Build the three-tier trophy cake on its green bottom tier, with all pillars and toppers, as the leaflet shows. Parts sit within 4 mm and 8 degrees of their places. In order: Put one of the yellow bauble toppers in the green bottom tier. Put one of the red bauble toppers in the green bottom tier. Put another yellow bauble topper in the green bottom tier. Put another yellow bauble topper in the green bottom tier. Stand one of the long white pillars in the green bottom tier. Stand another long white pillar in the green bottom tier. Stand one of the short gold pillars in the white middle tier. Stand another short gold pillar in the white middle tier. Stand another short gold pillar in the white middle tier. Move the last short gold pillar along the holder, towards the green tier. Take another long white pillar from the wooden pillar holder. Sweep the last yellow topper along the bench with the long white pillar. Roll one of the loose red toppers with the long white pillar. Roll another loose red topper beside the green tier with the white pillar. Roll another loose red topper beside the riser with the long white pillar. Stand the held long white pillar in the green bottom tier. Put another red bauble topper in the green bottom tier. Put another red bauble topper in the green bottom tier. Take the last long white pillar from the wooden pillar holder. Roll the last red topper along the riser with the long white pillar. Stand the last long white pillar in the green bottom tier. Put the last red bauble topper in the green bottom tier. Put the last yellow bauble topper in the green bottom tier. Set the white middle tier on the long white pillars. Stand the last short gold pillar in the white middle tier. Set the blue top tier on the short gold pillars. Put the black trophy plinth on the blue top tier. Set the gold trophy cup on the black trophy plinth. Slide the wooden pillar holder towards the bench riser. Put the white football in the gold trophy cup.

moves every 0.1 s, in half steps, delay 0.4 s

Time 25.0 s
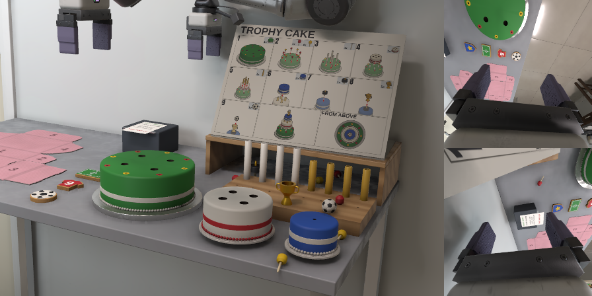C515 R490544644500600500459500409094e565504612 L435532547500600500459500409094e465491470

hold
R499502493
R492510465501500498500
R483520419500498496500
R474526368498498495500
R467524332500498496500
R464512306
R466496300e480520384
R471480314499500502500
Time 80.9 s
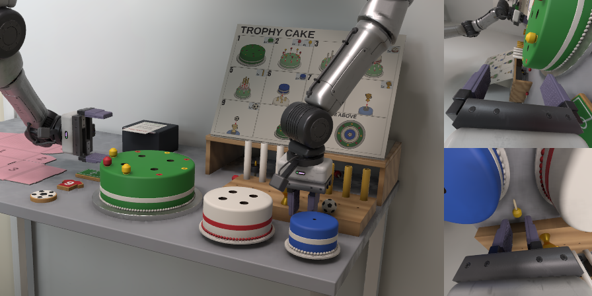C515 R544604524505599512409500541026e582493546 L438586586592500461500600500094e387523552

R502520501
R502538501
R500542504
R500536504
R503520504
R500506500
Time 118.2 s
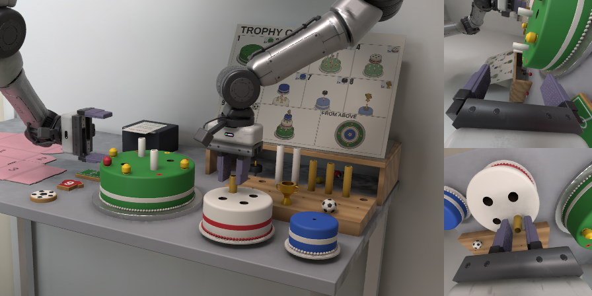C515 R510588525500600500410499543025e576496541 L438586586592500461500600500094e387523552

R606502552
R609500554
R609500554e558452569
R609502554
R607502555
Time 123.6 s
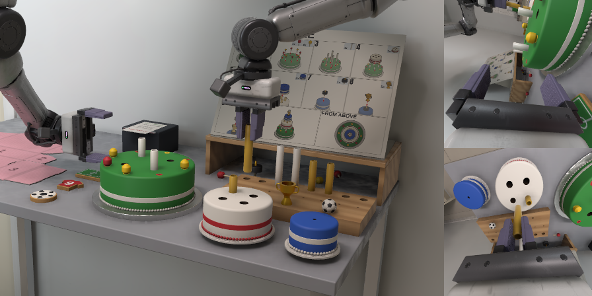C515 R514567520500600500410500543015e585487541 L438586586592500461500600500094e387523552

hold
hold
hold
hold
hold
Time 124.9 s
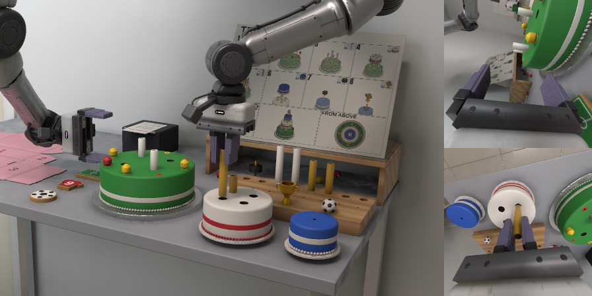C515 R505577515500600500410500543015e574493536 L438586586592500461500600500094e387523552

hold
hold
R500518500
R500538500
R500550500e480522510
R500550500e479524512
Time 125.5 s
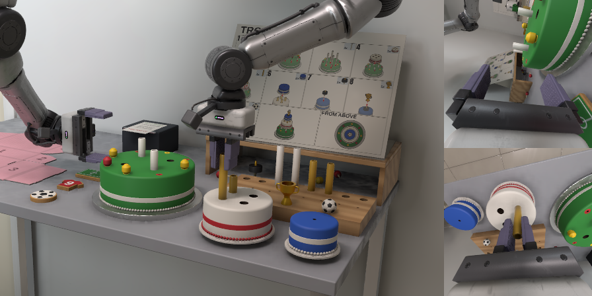C515 R505579515500600500410500543015e573494536 L438586586592500461500600500094e387523552

R500540500
R500528500500500500510
hold
R500504500
hold
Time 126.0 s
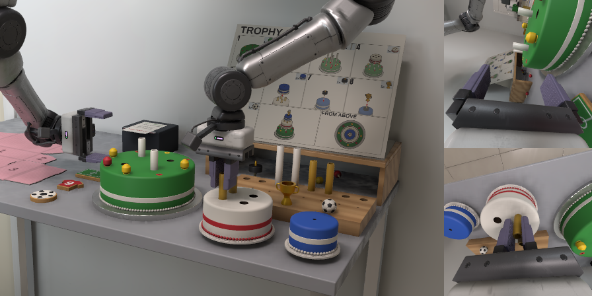C515 R505590515500600500409500543015e569498538 L438586586592500461500600500094e387523552

hold
hold
hold
hold
hold
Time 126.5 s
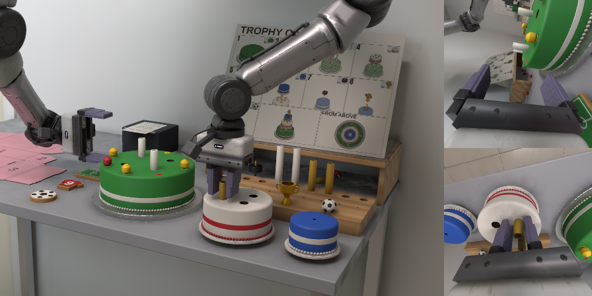C515 R505592515500600500410500543025e568499538 L438586586592500461500600500094e387523552

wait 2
R500476500
R503454504
R518458513
R537476529
R562490547e555484542
R580498560e567480558
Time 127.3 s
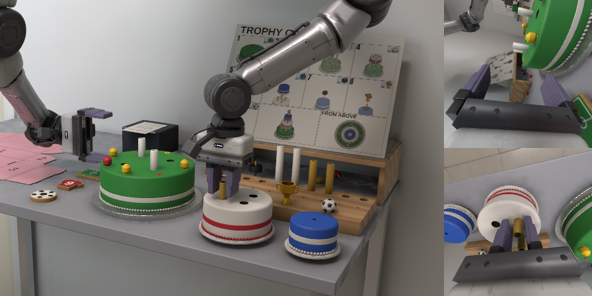C515 R505591515500600500410500543025e569499538 L438586586592500461500600500094e387523552

R592502572e572472567
R599500576e572464572
R601500577e569460575
R602500579e563456576
R600500578e557454576
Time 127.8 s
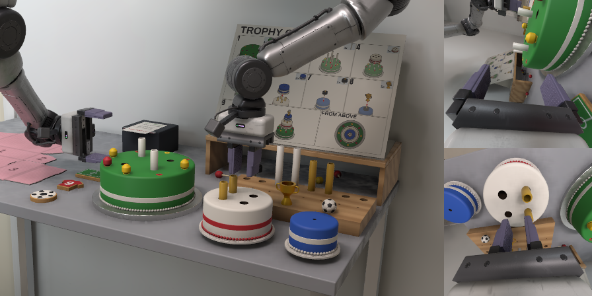C515 R517584524500600500409500543025e582493545 L438586586592500461500600500094e387523552

R599502576e549452574
R593506570e541456568
R586508565
R563508550
R539506530
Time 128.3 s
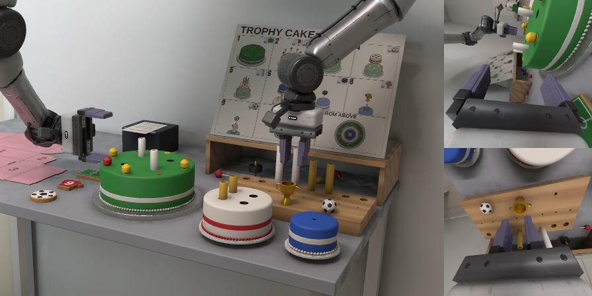C515 R543584545500600500410500543025e599482565 L438586586592500461500600500094e387523552

R518504513
hold
hold
hold
hold
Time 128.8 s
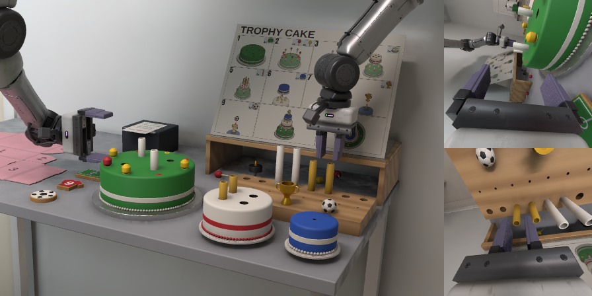C515 R562586560500600500410500543025e606473578 L438586586592500461500600500094e387523552

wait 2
R500522500
R500542500
R498546499
R500536500
R500520500
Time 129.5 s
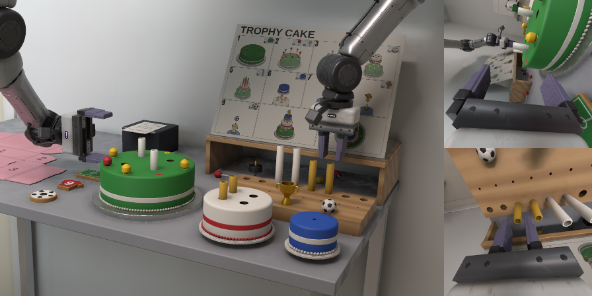C515 R563586560500600500409500543025e607473579 L438586586592500461500600500094e387523552

R500506500
hold
R502500501500500500495
hold
hold
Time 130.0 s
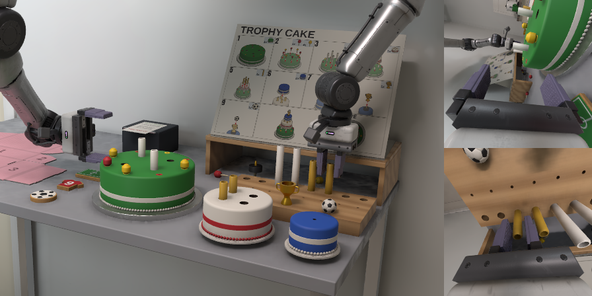C515 R563595560500600500410500543025e603479575 L438586586592500461500600500094e387523552

hold
R500500500500500500495
R500500500500500500495
R500500500500500500495
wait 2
R500500500500500500495
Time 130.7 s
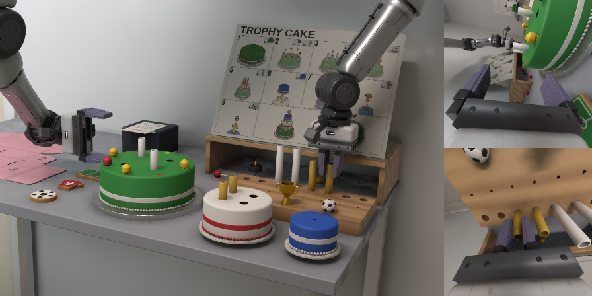C515 R563595560500600500410500543017e603479576 L438586586592500461500600500094e387523552

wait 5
R500474500
R498450499e519468520
R493436492
R482436483
R466430464
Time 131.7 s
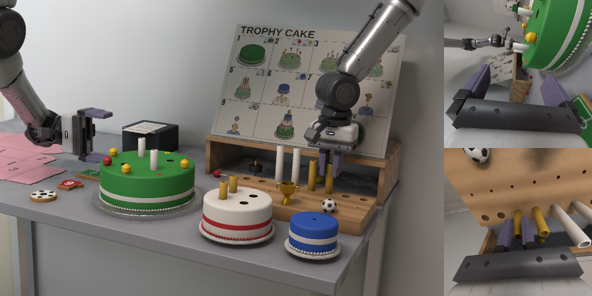C515 R563595560500600500410500543015e603479576 L438586586592500461500600500094e387523552

R452430451
R439448438
R427470426
R418488417e464540426
R417498414e455546421
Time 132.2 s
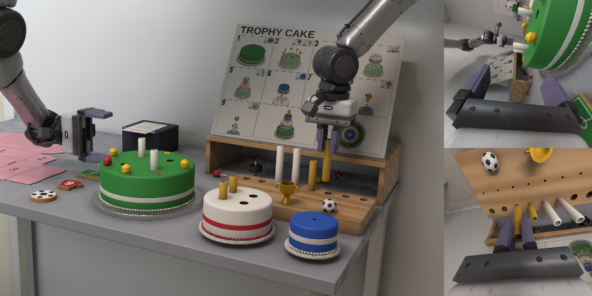C515 R559579556500600500410500543015e608471578 L438586586592500461500600500094e387523552

R416502416e448544418
R417500414
R415498413
R419500418
R432502428e442524440
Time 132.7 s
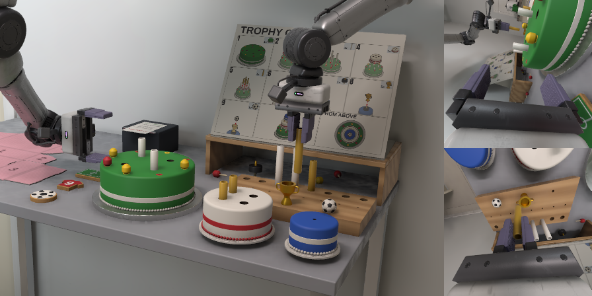C515 R540571537500600500410500543015e601477561 L438586586592500461500600500094e387523552

R448508447
R468518469
R485524484
R495518496
hold
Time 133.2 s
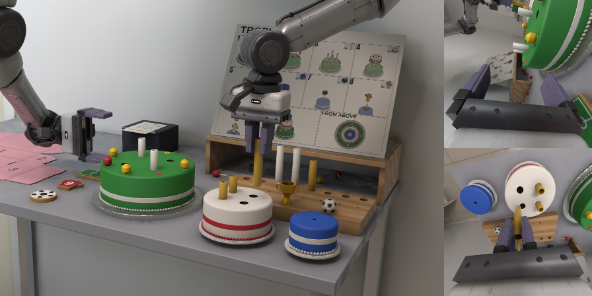C515 R519572515500600500410500543015e585485540 L438586585592500461500600500094e387523552

hold
hold
hold
hold
hold
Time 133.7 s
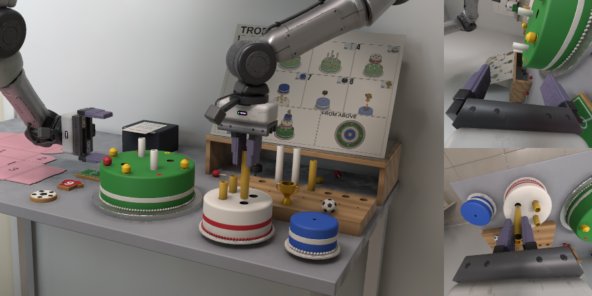C515 R514576510500600500410500543015e580488536 L438586586592500461500600500094e387523552

R500508500
R501516498
R500518500499500502500
R500514500
R502508501
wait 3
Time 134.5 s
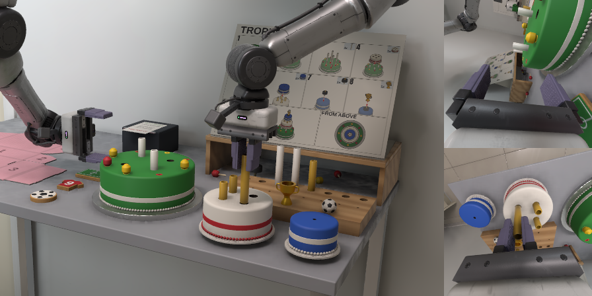C515 R514578510500600500410500543015e579489536 L438586586592500461500600500094e387523552

hold
R500518500
R500536500
R499550502e479526508
R498550499e476528509
R500540500
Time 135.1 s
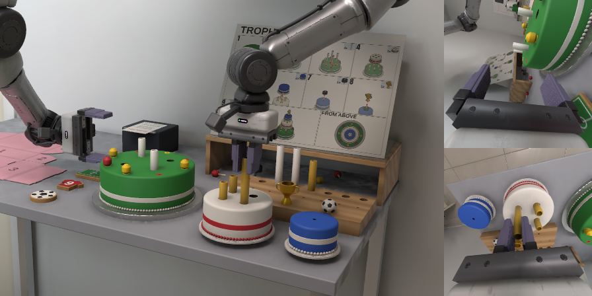C515 R515579510499600500409500543015e579489536 L438586586592500461500600500094e387523552

R501528498500500500510
R500514500
hold
hold
hold
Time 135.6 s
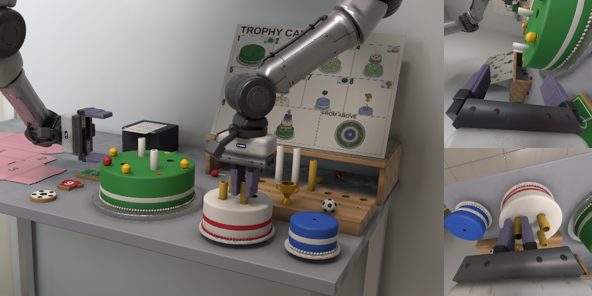C515 R515591510499600500409500542015e574495538 L438586586592500461500600500094e387523552

hold
hold
hold
R500478500
R503458504500498500500
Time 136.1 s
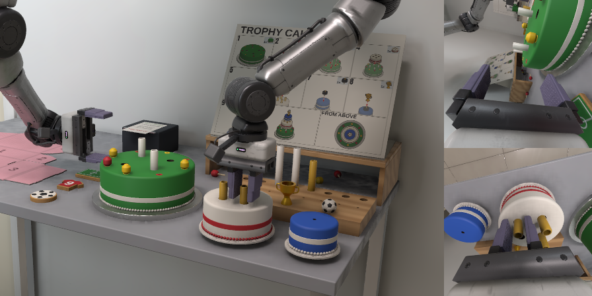C515 R515592510499600500410499543025e573495538 L438586586592500461500600500094e387523552

R511460514500490500500
R523474531500480500500
R539490554500466500500
R553500571500454500500e550502577
R564504585500446500500e554502596
R568504594500440500500e555494603
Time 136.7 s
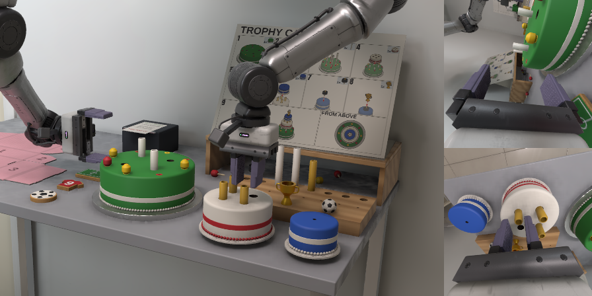C515 R516585512499600500408499538025e577492538 L438586585592500461500600500094e387523552

R572504596500438500500e552486604
R570504595500438500500e545480601
R572504596501438498500e542474599
R570504595501438498500
R565504588500442500500
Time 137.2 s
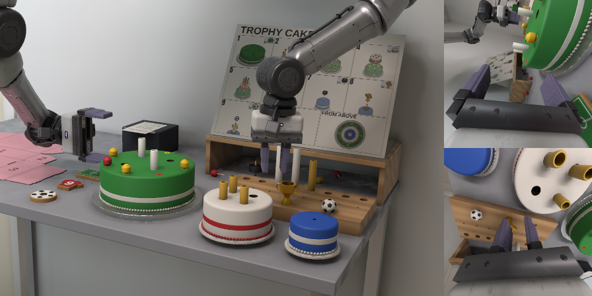C515 R531585533500600500400500492025e590491559 L438586586592500461500600500094e387523552

R558502578500450500500
R541502557500462500500
R525502536500476500500
R511502514500488500500
R505500504
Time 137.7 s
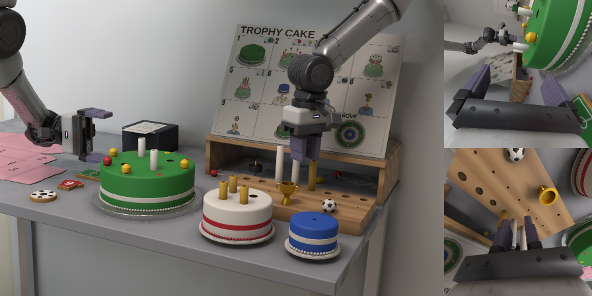C515 R549586558500600500419500441025e600484584 L438586586592500461500600500094e387523552

hold
hold
hold
hold
R500526500
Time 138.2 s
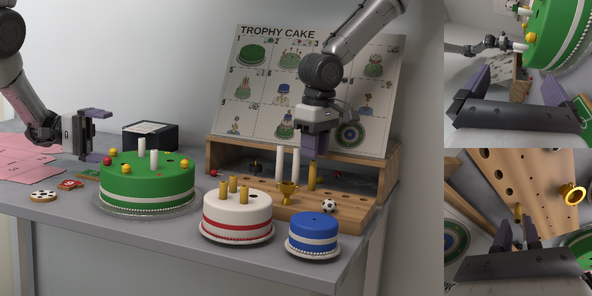C515 R554586564500600500430500429025e603480591 L438586586592500461500600500094e387523552

R500550500
R497556501
R499544502500502500500
R502524501
hold
R501500498
R500500500500500500495
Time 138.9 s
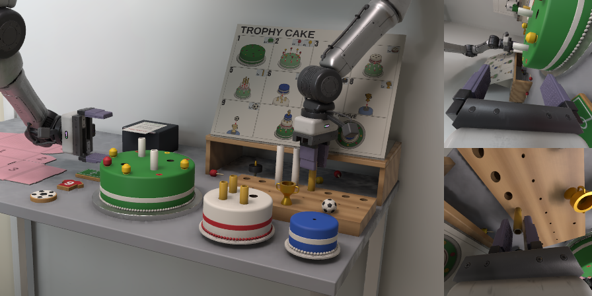C515 R554594564500600500429500429025e600485589 L438586586592500461500600500094e387523552

hold
hold
hold
R500500500500500500495
hold
R500500500500500500495
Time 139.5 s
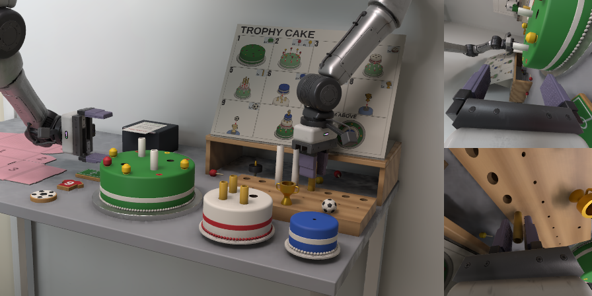C515 R554597565500600500429500430025e599487589 L438586586592500461500600500094e387523552

hold
R500500500500500500495
hold
hold
hold
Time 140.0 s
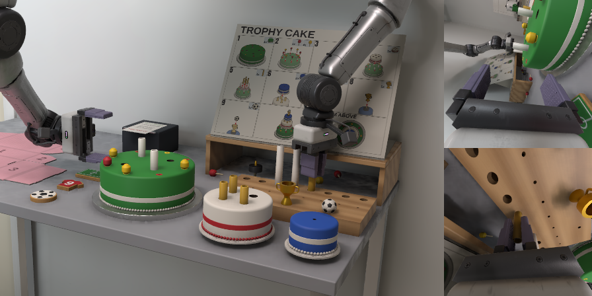C515 R554597565500600500429500430015e599487589 L438586586592500461500600500094e387523552

R493500486
R485500471e492512489
R480500457
R475500450
R476500453
R477500456
R478500454
R477500456
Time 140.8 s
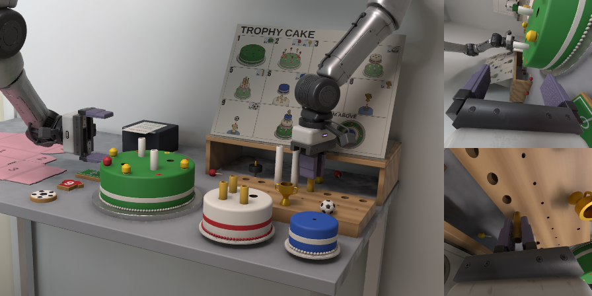C515 R553597561501600502429502430015e597488587 L438586586592500461500600500094e387523552

hold
R492500489
R498500499
hold
hold
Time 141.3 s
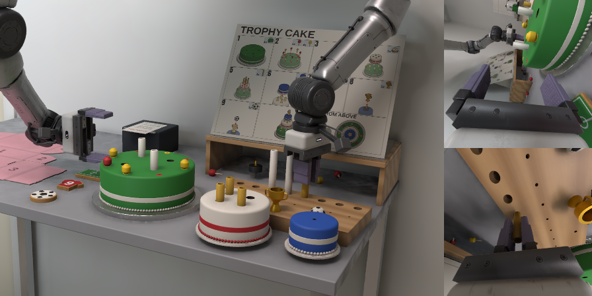C515 R548597551501600502429502430015e595492580 L438586586592500461500600500094e387523552

hold
hold
hold
hold
hold
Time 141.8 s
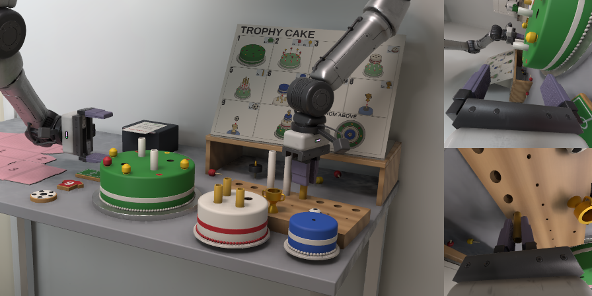C515 R548597550501600500429501430014e595492580 L438586586592500461500600500094e387523552

hold
hold
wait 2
R498474499
R497450496
R492438485
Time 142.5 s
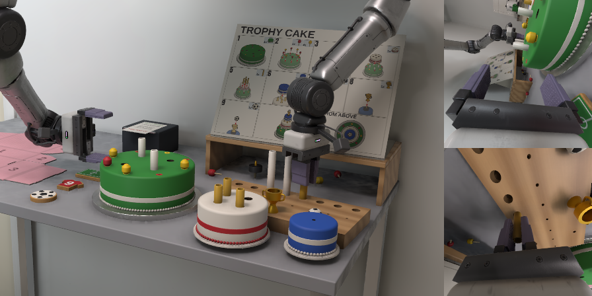C515 R548597550501600500429501430014e595492580 L438586586592500461500600500094e387523552

R482436472e516478499
R474426457e510482487
R467416444e508484473
R463410434e505486462
R461408433
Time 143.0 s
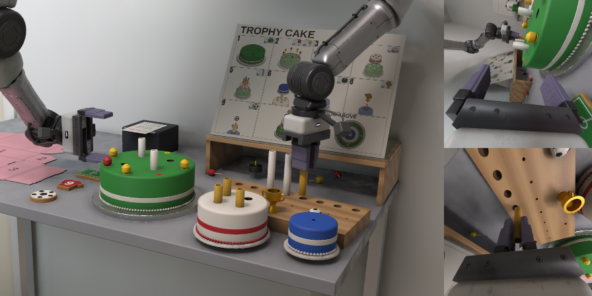C515 R546587548500600500429500430014e598487581 L438586586592500461500600500094e387523552

R460408435
R459416443
R445430463
R430448489
R423476523e466540477
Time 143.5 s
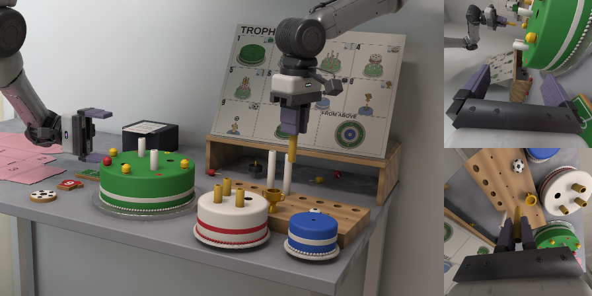C515 R537564533500600500429500430014e600483574 L438586586592500461500600500094e387523552

R426502549
R450534569
R480558575
R505576578
R519584582
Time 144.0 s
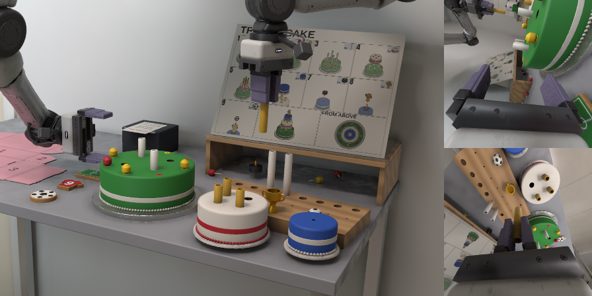C515 R521550530500600500429500430014e595487562 L438586585592500461500600500094e387523552

R522588584e502510565
R523588582e500510562
R520582574e497510549
R518572560e494510537
R512556536
